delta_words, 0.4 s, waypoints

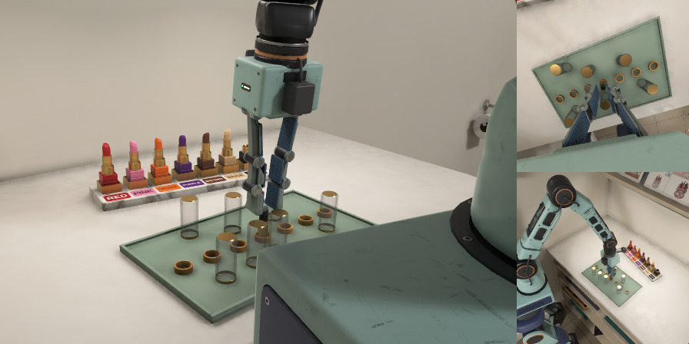R 19 255 622, -5 100 7, 80 0 61, 21. Camera 328, 1 34 94, 100 -4 0

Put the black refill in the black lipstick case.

R down 30 tipaway 0
